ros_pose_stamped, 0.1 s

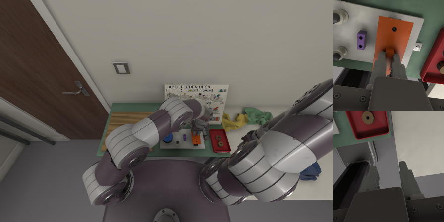R 225 -405 1044, 1 0 -100, 1 -100 0, 39. L 355 -190 949, 1 0 -100, 0 -100 0, 13. Base. Head 0 55. Camera 13 -3 1681, 57 0 -82, 0 -100 0
right_pose: {position: {x: 0.2247, y: -0.4051, z: 1.0445}, orientation: {x: 1.000, y: 0.003, z: 0.003, w: 0.002}}
right_gripper: {position: 0.0386}
left_pose: {position: {x: 0.3545, y: -0.1897, z: 0.9490}, orientation: {x: 1.000, y: 0.000, z: 0.003, w: 0.002}}
left_gripper: {position: 0.0129}
base: {forward: 0.0000, left: 0.0000, turn_left: 0.000}
head: {pan: 0.000, tilt: 0.961}

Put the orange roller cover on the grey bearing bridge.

right_pose: {position: {x: 0.2247, y: -0.4052, z: 1.0444}, orientation: {x: 1.000, y: 0.003, z: 0.003, w: 0.002}}
left_pose: {position: {x: 0.3543, y: -0.1896, z: 0.9431}, orientation: {x: 1.000, y: 0.000, z: 0.003, w: 0.003}}
left_gripper: {position: 0.0000}
base: {forward: 0.0001, left: 0.0000, turn_left: 0.000}
head: {pan: 0.002, tilt: 0.960}
